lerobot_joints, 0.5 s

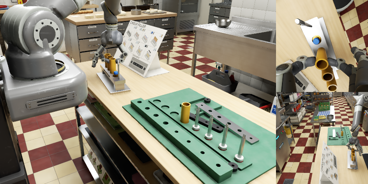R joints -20 54 40 88 -56 61 -92, 475 457 966, -1 2 -100, -86 52 2, 27, tips 0 -27 157, 30 94 176, 0 23 159, -30 95 176. Torso joints 868. Base. Camera -19 -650 1375, 46 78 -44, 86 -51 0
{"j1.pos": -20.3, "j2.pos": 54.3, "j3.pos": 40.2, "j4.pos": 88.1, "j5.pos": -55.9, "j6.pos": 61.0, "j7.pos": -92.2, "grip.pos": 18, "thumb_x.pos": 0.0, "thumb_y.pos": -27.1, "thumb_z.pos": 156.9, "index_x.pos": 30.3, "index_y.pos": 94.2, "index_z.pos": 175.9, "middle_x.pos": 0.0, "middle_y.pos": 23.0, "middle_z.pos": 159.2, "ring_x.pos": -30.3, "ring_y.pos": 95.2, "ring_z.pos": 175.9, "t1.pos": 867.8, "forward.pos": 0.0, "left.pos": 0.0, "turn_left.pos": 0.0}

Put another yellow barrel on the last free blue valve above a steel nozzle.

{"j1.pos": -20.3, "j2.pos": 54.3, "j3.pos": 40.0, "j4.pos": 88.2, "j5.pos": -55.9, "j6.pos": 60.6, "j7.pos": -91.4, "grip.pos": 9, "thumb_x.pos": 0.0, "thumb_y.pos": -28.1, "thumb_z.pos": 156.9, "index_x.pos": 30.3, "index_y.pos": 94.2, "index_z.pos": 175.9, "middle_x.pos": 0.0, "middle_y.pos": 22.0, "middle_z.pos": 159.2, "ring_x.pos": -30.3, "ring_y.pos": 94.9, "ring_z.pos": 176.1, "t1.pos": 867.8, "forward.pos": 0.0, "left.pos": 0.0, "turn_left.pos": 0.0}
